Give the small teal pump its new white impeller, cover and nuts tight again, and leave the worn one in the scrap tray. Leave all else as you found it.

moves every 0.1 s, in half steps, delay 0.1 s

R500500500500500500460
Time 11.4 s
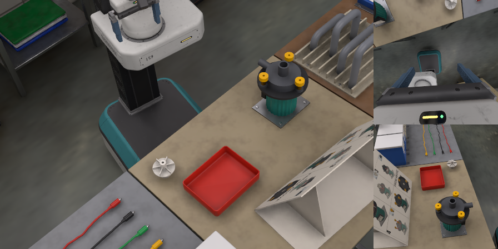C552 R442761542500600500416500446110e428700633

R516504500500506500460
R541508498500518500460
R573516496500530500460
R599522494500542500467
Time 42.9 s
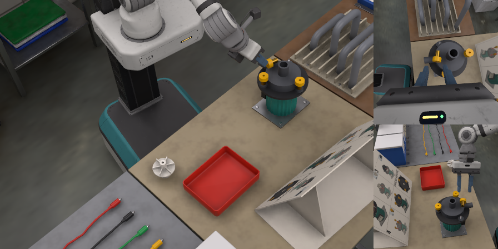C552 R527795539550582527560490420035e452711595

R506500499524516486500
R504500501514508493500
R501500498
hold
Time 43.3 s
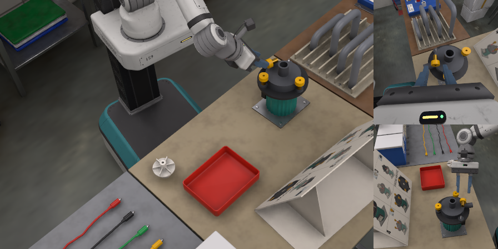C552 R528795539562571534548500412035e451713592

hold
hold
R505506504
R511512509500502500500
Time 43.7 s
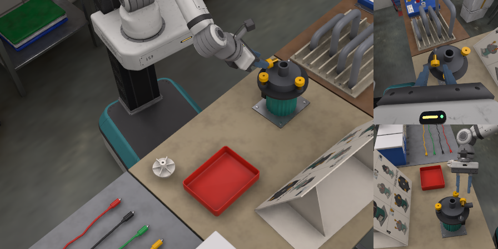C552 R528795539562571534548500412035e451713592

R517520511500504500500
R520524514500506500500
R520524514
R517520511
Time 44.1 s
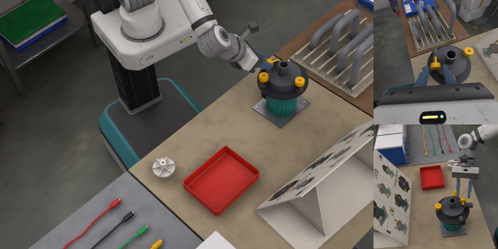C552 R532799541563571532545500411035e453713592

R512516507500502500500
R507510504
hold
hold
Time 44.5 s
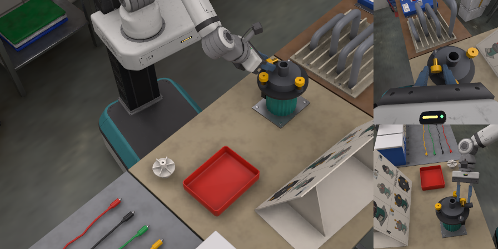C552 R534802543563571532544500410035e454713592

R500498500500500500480
hold
hold
hold
hold
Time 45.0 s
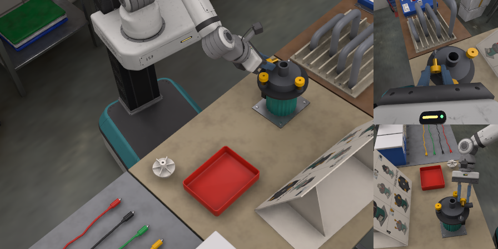C552 R534802543563571532544500410026e455713592

hold
R498492499
R496480499
R490468497503504503500
R484462494512510507500
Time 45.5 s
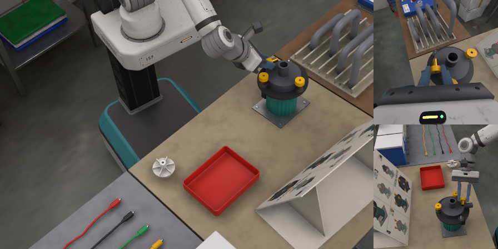C552 R534800542563571532544500410026e454713592

R474468491530526517500
R463480488545540527500
R453494484559554536500
R449504483568564544500
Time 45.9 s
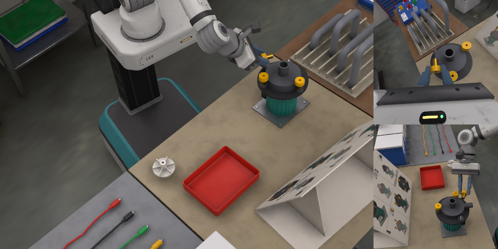C552 R529794541561572534527522406026e452712593

R444510482571568549500
R445512485569568552500
R449516486566570555500
R453526487566570558500
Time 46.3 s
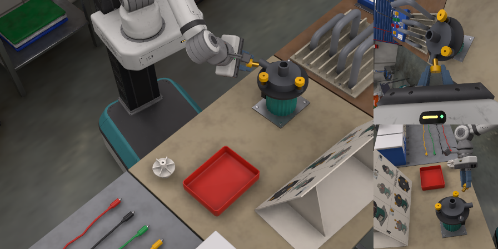C552 R518796537554573543471564428026e450714588

R462542489565570559500
R470558493562570560500
R477568496560570563500
R480574499556568565500
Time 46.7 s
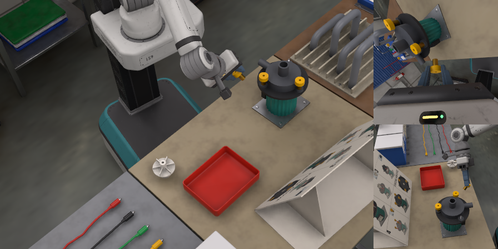C552 R510804535546573551421559487026e450719580

R483576496550562562500
R484574497543556554500
R488572498531542541500
R492570501519526527500
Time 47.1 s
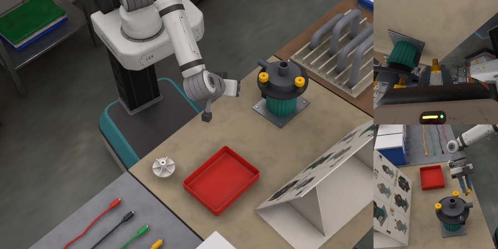C552 R506819534539571559410515541026e454727571

R496562502510512513500
R499552502
R500540500
R500530500
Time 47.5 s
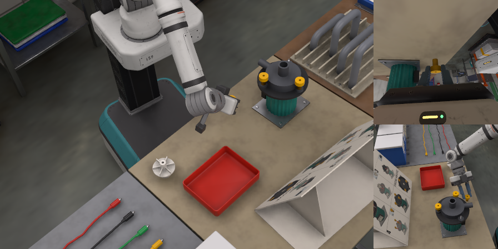C552 R505832534537570561415500552026e456733565

R500518500
R500510500
hold
hold
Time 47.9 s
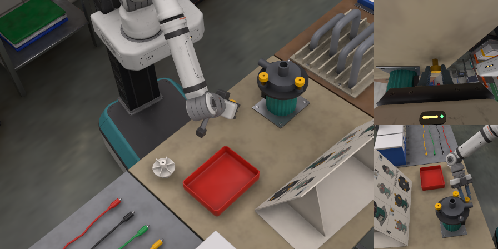C552 R505836534537570560415500552026e456735564

R499504502499500502518
hold
hold
hold
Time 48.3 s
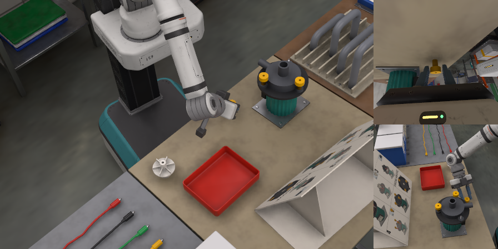C552 R505837534537571560415500552037e456735564

hold
hold
R500498497
R498492496
R495484493
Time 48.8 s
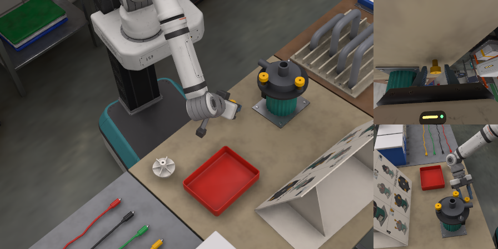C552 R505837534537571560415500552044e456735564

R492476488
R490472487494492495500
R492474488484482492500
R495478493472470487500
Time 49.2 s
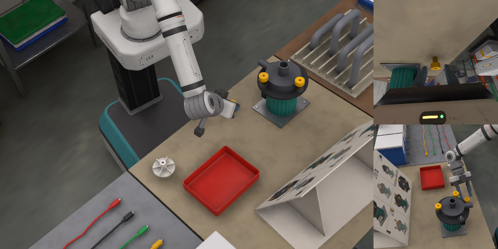C552 R503833532536571560414502551044e455734564

R501486498461456481500
R502490501453444479500
R502492504450436479500
R503492505450430482500
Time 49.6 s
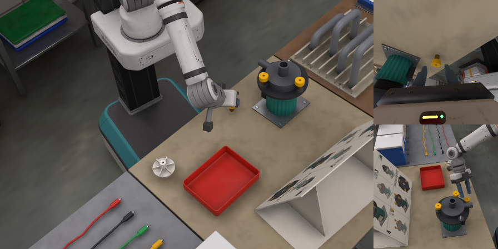C552 R503830531531580552406520527044e455728571

R502494504452428486500
R502492504454426490500
R502490504457424493500
R503490503460422498500
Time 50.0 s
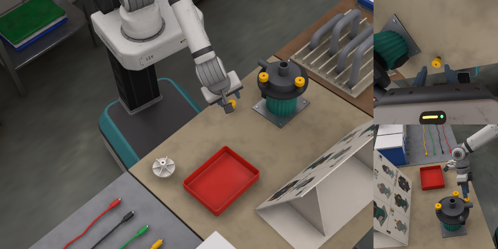C552 R504828532519593532413531462044e456721580

R503492503462420502500
R503492503465422505500
R502492504469428506500
R502492504475440508500
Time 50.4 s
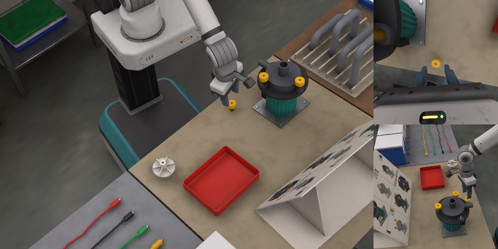C552 R504827532507599512449514415044e458716589

R502492501484456507500
R502496501492474506500
hold
hold
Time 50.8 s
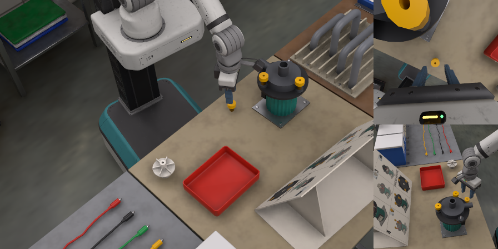C552 R504825533500600501480501402044e458714593

hold
hold
hold
R500470500498534499497
R503440500498570499497
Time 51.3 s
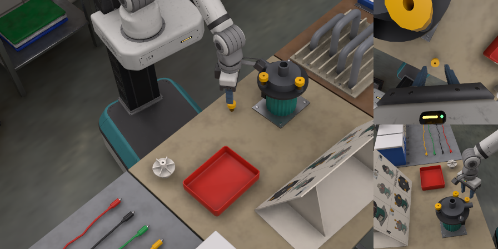C552 R504825533500600500479500402044e459714593

R508416499500598500500
R518410497500610500500
R530408492500616500500
R539410494500616500500
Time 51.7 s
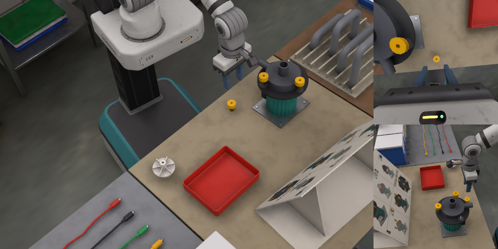C552 R507808532500600500420500440041e455711598

R550418490500618500500
R563428487500618500500
R575440485501618498500
R582452483501616498500
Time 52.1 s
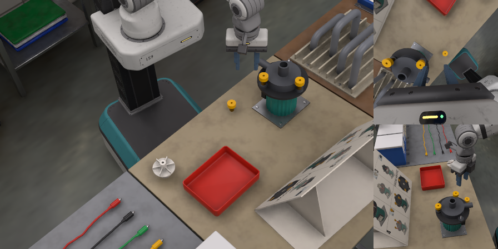C552 R518791530500600500402500519041e458711599

R589468481500616500500
R595484480500618500500
R596504481498618499500
R592522480498618499500
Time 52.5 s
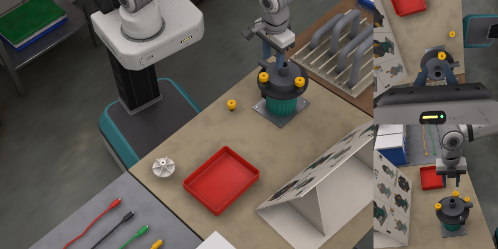C552 R537785527500600500449499586041e469719592

R582544483498616499500
R568560487498612499500
R540562492498588499500
R518554497500560500500
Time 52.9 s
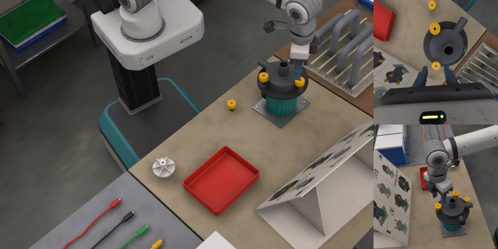C552 R552793524499600500518500598041e482732585

R504544498500530500500
R500536500
R499520502
R499506502
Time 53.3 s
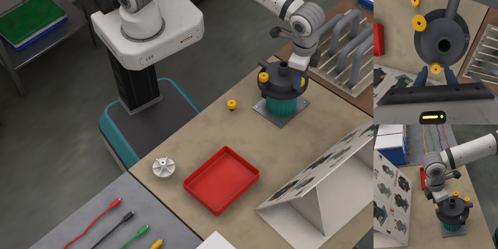C552 R554803523499600500545500589041e485735584

hold
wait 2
R500498500498500499475
hold
hold
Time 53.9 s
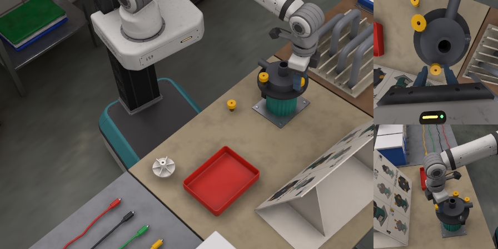C552 R554804523500600500544500590041e485735584

hold
hold
hold
R500500500500492500500
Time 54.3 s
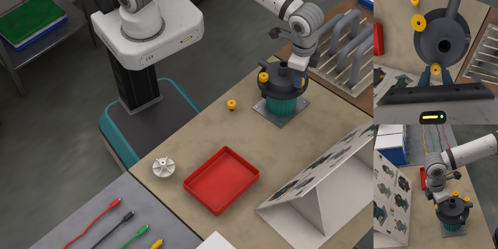C552 R554804523500600500544500590026e485734584

R500500500502452501500
R500500500502406501500
R500500500503380500500
R500500500501376498500
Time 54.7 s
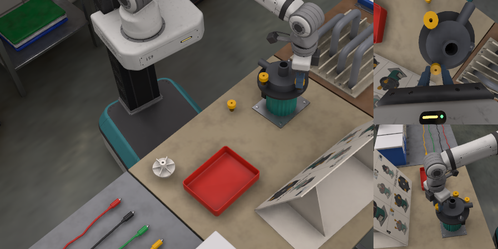C552 R554804523499600500513500599026e485735584

R500500500500376500500
R500500500502376501500
R500500500502376501500
R500500500500376500500
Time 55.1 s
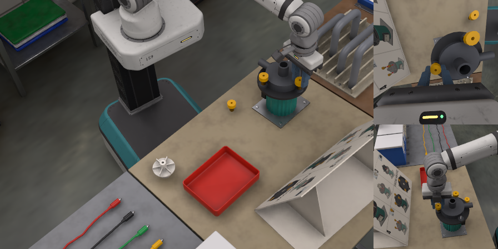C552 R554804524500600500431500573026e485734584

R500500500500376500500
R501500498502376501500
R501500498500376500500
R501500498500376500500
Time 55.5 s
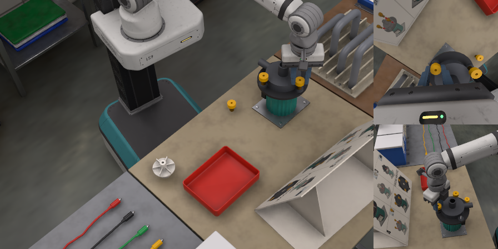C552 R554803524500600500400500493026e485734584

R501500498500376500500
R501500498500376500500
R501500498500376500500
R501500498500376500500
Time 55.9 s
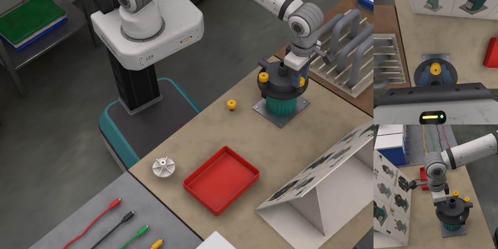C552 R554803524500600500443500418026e485735584

R503500500500376500500
R503500500500376500500
R503500500500376500500
R503500500500376500500
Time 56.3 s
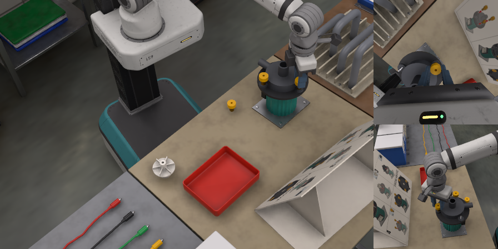C552 R554803523500600500527500404026e485734584

R502500501500376500500
R502500501500376500500
R502500501500376500500
R502500501502376501500
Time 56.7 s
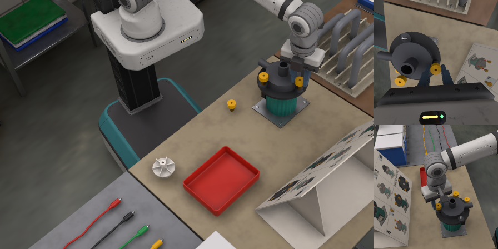C552 R554803523500600500592500460026e484734584

R502500501502376501500
R502500501500388500510
R502500501500442500509
R500500500500506500500
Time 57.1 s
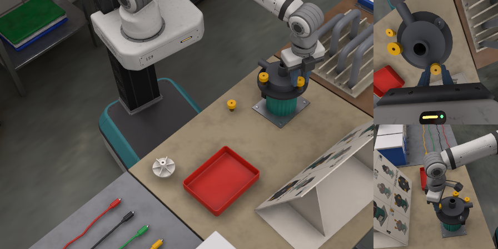C552 R554803523500600500590500543030e485734584

R498500499500566500500
R497498500500604500500
R499498502500622500500
R500500500500626500500
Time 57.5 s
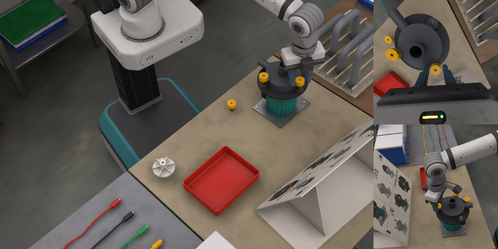C552 R554803523500600500599500511035e485734584

R500500500500626500500
R500500500500626500500
R500498500500624500500
R500500500500624500500
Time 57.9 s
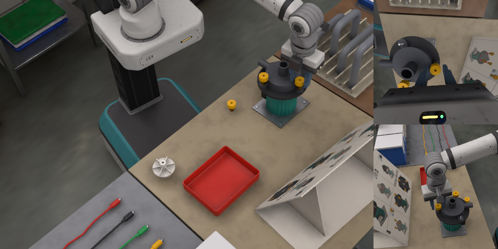C552 R554803523500600500578500437035e485734584

R500500500500626500500
R499500502500626500500
R499498502500626500500
R500498500500624500500
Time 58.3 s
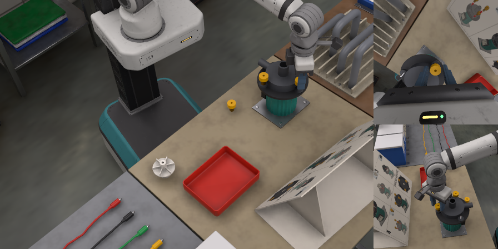C552 R554803523500600500489500401035e485734584

R500500500500624500500
R500500500500626500500
R500500500500626500500
R500498500500626500500
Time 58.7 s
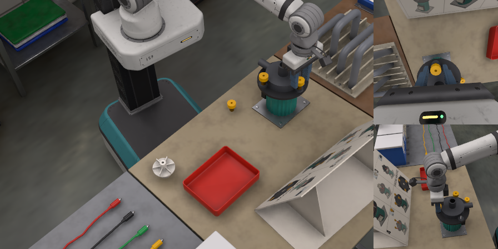C552 R554803523500600500415500447035e485735584

R500500500500626500500
R499500502500624500500
R499500502498624499500
R500500500498626499500
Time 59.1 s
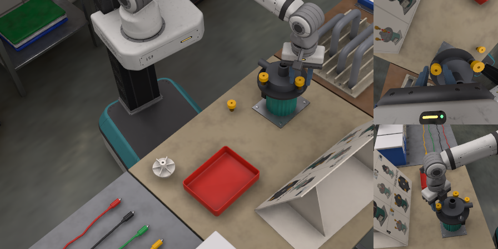C552 R554803523500600500406499533035e485735584

R500498500500626500500
R500500500500618500500
R500500500500576500500
hold
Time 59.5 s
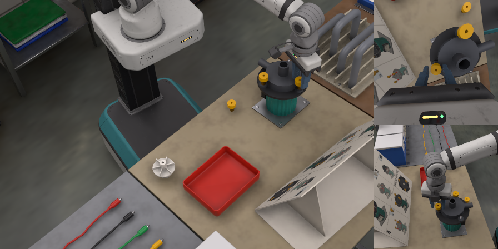C552 R554803523500600500465500594035e485735584

hold
hold
R500500500500484500481
R500500500500464500500
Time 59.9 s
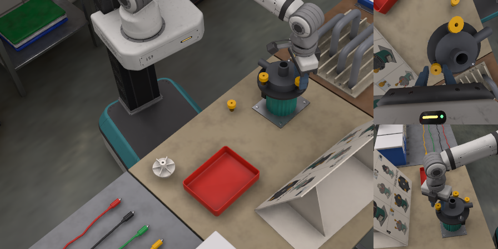C552 R554803523500600500478500597035e485735584

R500500500500428500500
R499498502500396500500
R500498500500378500500
R500498500500374500500
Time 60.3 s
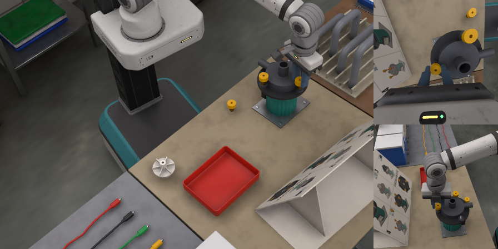C552 R554803524500600500436500577026e485735584

R500498500500374500500
R500498500500374500500
R501498498500374500500
R501498498500374500500
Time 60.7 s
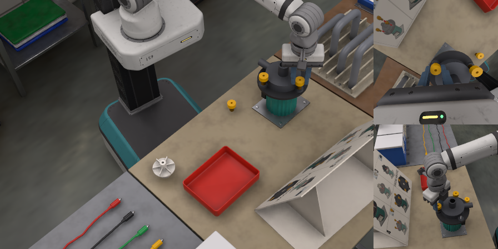C552 R554803524500600500400500497026e485734584

R501498498502376501500
R501498498502376501500
R501498498500374500500
R501498498500374500500
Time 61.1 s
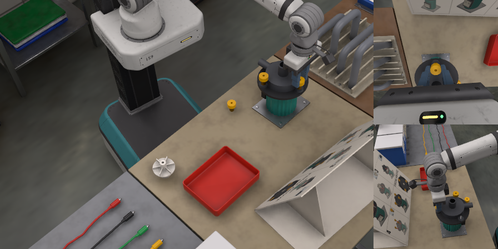C552 R554803524499600500439500421026e485735584

R503498500500374500500
R503498500501374498500
R503498500500374500500
R502498501500376500500
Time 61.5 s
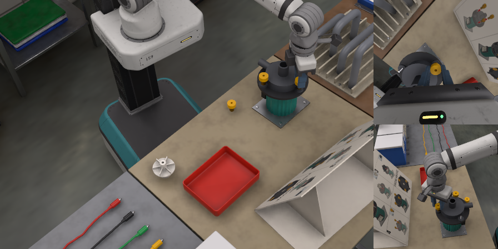C552 R554803523500600500525500403026e485734584

R502498501500376500500
R502498501502374501500
R502498501502374501500
R502498501502374501500
